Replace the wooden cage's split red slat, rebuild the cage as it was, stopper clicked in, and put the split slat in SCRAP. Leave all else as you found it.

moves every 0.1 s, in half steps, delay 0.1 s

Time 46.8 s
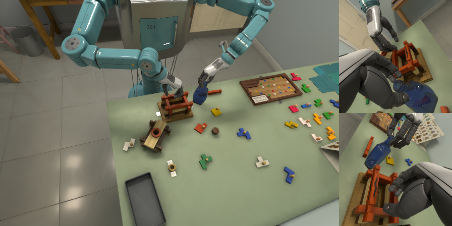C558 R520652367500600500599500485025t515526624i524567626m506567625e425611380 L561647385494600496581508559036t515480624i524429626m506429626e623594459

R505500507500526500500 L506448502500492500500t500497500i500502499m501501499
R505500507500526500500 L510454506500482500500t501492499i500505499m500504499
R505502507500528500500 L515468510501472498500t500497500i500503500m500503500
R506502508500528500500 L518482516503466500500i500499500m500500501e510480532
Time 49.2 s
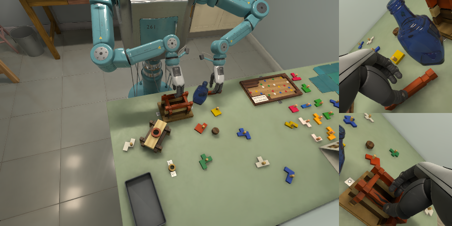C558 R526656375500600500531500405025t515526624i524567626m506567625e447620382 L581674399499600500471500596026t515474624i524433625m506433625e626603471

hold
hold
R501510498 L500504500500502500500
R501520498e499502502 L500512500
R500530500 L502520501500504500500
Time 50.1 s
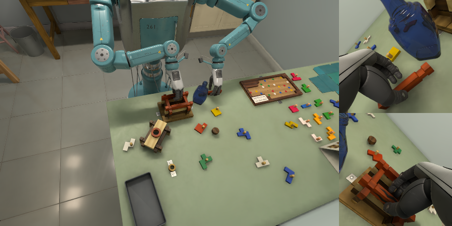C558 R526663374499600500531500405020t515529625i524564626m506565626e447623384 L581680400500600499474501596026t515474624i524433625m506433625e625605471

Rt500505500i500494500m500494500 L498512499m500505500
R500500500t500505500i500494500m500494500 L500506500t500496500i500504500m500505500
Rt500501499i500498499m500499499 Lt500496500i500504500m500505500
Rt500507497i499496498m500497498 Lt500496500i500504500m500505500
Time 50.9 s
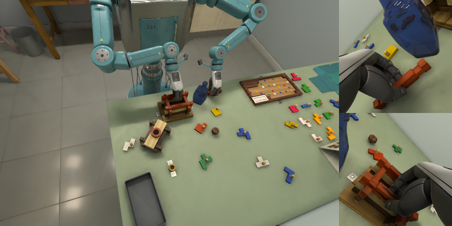C558 R526664374499600500531500405009t515534624i524558625m506558625e447624384 L581683399500600499474501596011t515468625i524441625m506442626e625606470

Rm500493497 Lt501488497i499502499m500507498
R500494500t502515495 Lt501482495i499504498m500509497
R500490500 L500498500t501482494i499507498m499510496
R500482500 L500490500
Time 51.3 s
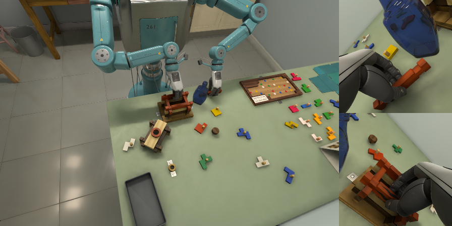C558 R526664375499600500531500405009t515534624i523558625m506558625e447624384 L581683399500600499474501596009t516466625i523441625m507442626e625606470

R500478500 L500474500i499507497
R493476496500498500500 L500450500m500510495
R485480493500494500500 L500428500
R473482488500492500500 L497406497
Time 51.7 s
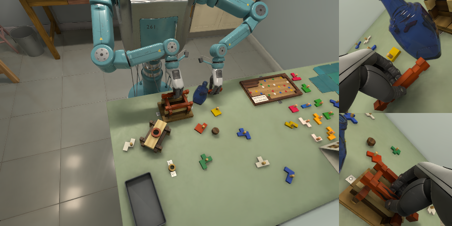C558 R525659374500600500531500405009t515534624i523558625m506558625e446622383 L581678400500600499474501596008t516466625i524441625m506443626e625604471

R465482483500488500500 L493394496
R453484478500484500500e435480490 L484390494e502454494
R444488473500482500500e421478494 L477392491
R436494470502480501500 L463396485
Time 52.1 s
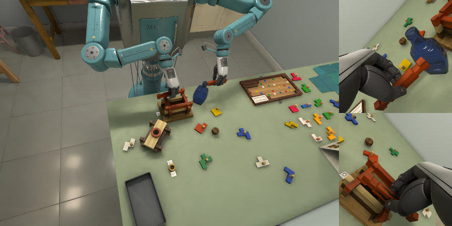C558 R518656371500600499539500408009t515534624i523558625m506558625e437619381 L580657399500600499474501596008t516466625i524442625m507443626e627596472

R434498470502478501500 L453404478503498500500
R432504469500478500500 L435416471
R432508469501478498500 L423430464500498500500
R434514470501478498500 L411452459e449466396
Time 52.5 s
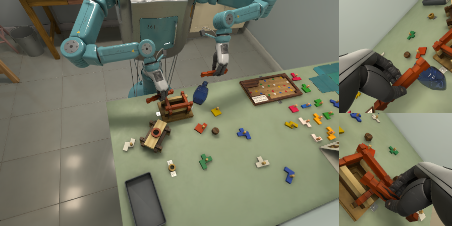C558 R505655365499600500553500415009t515534624i523558625m506558625e419616383 L570637395500600500473500596008t516466625i524442625m507443626e624587461

R438520471500478500500 L406472457500498500500e436472393
R441530474500480500500 L401496456500498500500e426486395
R444540473500482500500 L401516456500498500500e420502403
R451548477500486500500 L406538457500498500500e418514415
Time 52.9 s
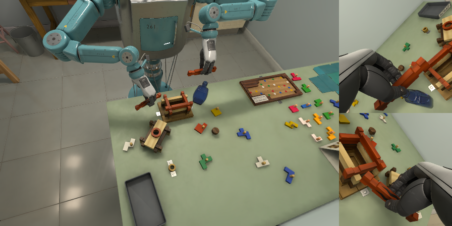C558 R492659359500600500565500424009t515534624i523558625m506558625e403614388 L551630386500600500472500596008t516466625i524442625m507443626e612582439

R460552482500488500500 L413554460499498502500i499506499m498510495
R469554487500490500500 L425572465499498502500
R479554490500494500500 L438582471
R491546495500496500500 L457584479
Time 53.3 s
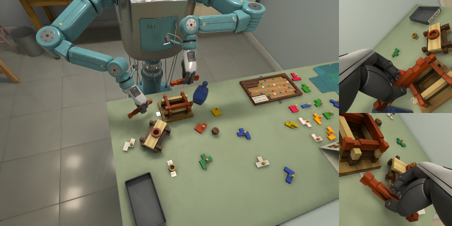C558 R483670355500600500572500431009t515534624i523558625m506558625e396614393 L533641378500600500470500595008t516466625i524441626m506443626e595587424

R496538499 L473578488e469542484
R498526499 L487558494
R500516500 L494538498
R500506500 L500516500
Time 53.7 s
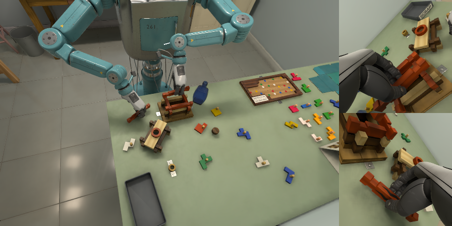C558 R481678354500600500573500432009t515534624i523558625m506558625e396617394 L526656374500600500470500595008t516466625i524441626m506443626e588596420

L502506501
Lt500484495i499507497
L500500500
L500498500500498500500
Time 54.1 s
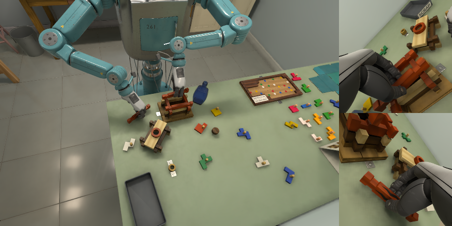C558 R482679354500600500573500432009t515534624i523558625m506558625e396618394 L526659374500600500470500595008t516466625i524441626m506443626e588598420

hold
L500500500
R500504500 L500502500500502500500
R502508501498500499500 L500506500500506500500
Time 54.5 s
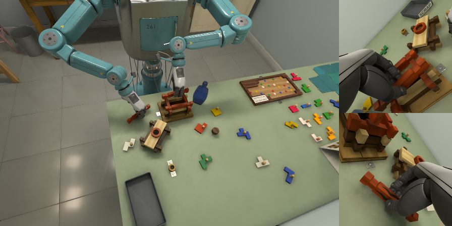C558 R481679354500600500573500432009t515534624i523558625m506558625e396618394 L526658374500600500469500595008t516466625i524442625m506443626e588598420

R500514503498498496500 L502508501500510500500
R500516503498498496500 L502510501500512500500
R499516502 L502514501500510500500
R502514501 L502518501500506500500
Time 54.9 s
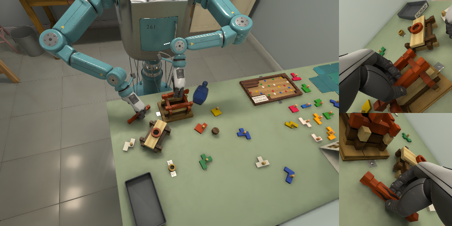C558 R482682354502600499574498433009t515534624i523558625m506558625e395619395 L526660375500600500475500597008t516466625i524442625m506443626e589598421

R502510501t501507498i500496498m500496498 L500518500
R500504500t499500500i500499500m500499500 L500514500t499484495i499506498m500510495
Rt500499500i500501500m500501500 L500510500t499492498i500503499m500505498
Rt500499500i499502500m500502500 L500506500t501500500i500499500m499500500
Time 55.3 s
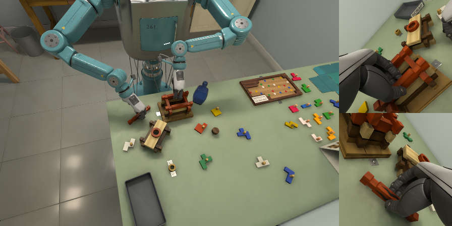C558 R482683354502600499574498433010t515533624i524558625m507558625e396620396 L526663375500600500477500597009t516466625i524442625m506443626e589600421

Rt500499500i500503500m500503500 Lt500501500m500499500
Rt500498500i500503500m500503500 Lt500501500i500498500m500498500
Rt500494500i500507500m500507500 Lt500502500i500498500m500498500
Ri500506500 Lt500502500i500497500m500497500
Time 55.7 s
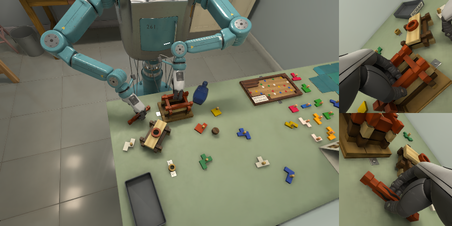C558 R482684355502600499574498433015t515531624i523561626m507561625e396620396 L526664375500600500477500597012t516468625i524440625m506442626e589601421

Rt500497500 Lt500506499i500493500m500492499
Li500495500
Lt500503499i500496500
Lm501498500
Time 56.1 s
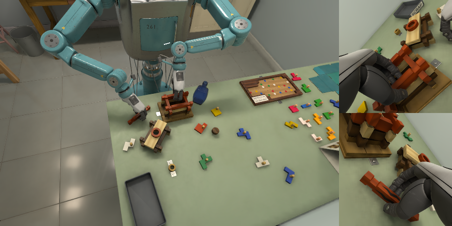C558 R482684354502600499574498433025t515527624i523567626m507567625e396620396 L526664375500600500477500597023t516473624i524434625m506435625e589601421

R500496500t500495500i500505500m500505500e500492497
R500492500t500489500i500511500m500511500e498490496
R500480500t500484500i500515500m500515500 L500494500t499506500i500495500m500494500
R500468500t500482500i500517500m500517500 L500484500
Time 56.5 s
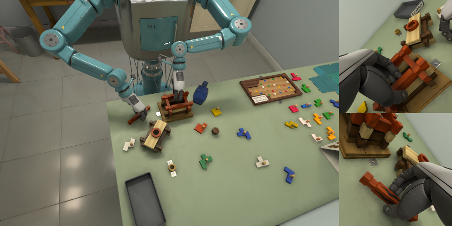C558 R482683354502600499574498433035t515522624i523572626m507572625e396619395 L526664375500600500477500597025t516473624i524433625m507433625e589601421

R501450498t500482500i500517500m500517500 L502468501500502500500e506476500
R501436498t500482500i500515500m500518500 L503458503500504500500i500498500e507470501
R504426495500496500500t501484499i500513500m500515500 L510452503498510499500e519468508
R508422491500494500500 L523454507497522500500e540468524
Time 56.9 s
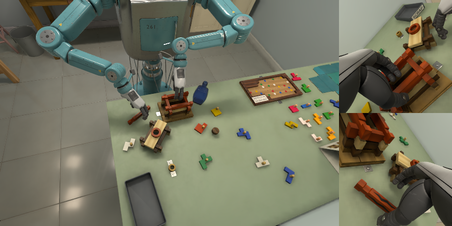C558 R482673354502600499574498433079t515500625i524594626m507594626e394615394 L527658375500600499479501598036t515479624i524428625m506427625e590597421

R514424483500492500500i500505499 L535458508499532502500
R519430477500488500500t500499500 L541464511499536502500
R523442470502484501500 L541468511499538502500
R527456462502480501500 L541472511497540500500
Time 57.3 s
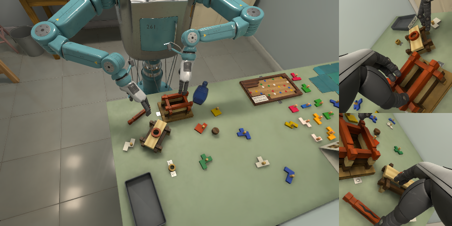C558 R484658351502600498578497437096t515490624i524601626m507603626e395609391 L533650376499600498498502600037t515479624i524427625m506427625e601591428

R533472455502478501500 L542476512497540500500
R538488449500478503500 L543480511500538500500
R542504444499478502500 L543482511500538500500
R545518441499480502500 L543482511499540502500e536480554
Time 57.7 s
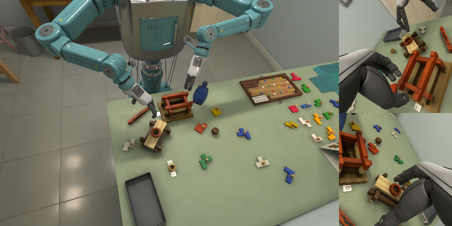C558 R491651342501600500586499450096t515490624i523600626m507603626e404606385 L541644379498600497526504596037t515479624i524427625m506427625e612587440

R542530441500484500500m500501500 L542484512497540500500
R540536447500490500500 L542484512497538500500
R532540456 L542488512498538499500
R524536465 L542488509497540500500
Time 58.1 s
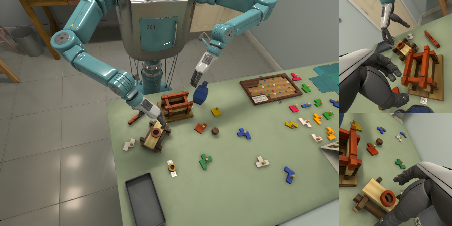C558 R500657331500600501592500460096t515490624i523600626m507604626e419609380 L550641381497600496552505585037t515479624i524427625m506427625e619584451

R514530478 L541492511499540502500
R508522488 L541496511500538500500
R502514494 L532502509498532499500
R503506497 L522506505498522499500
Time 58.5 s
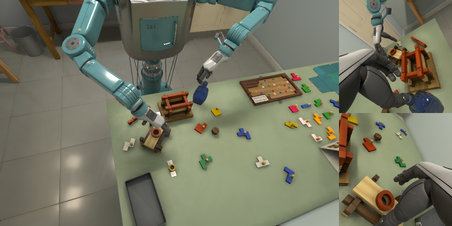C558 R503663325500600500592500461096t515490624i523600626m507604626e426611379 L559639383495600496573506568037t515479624i524427625m506427625e622585458

L510508503500512500500
hold
L502500501
hold
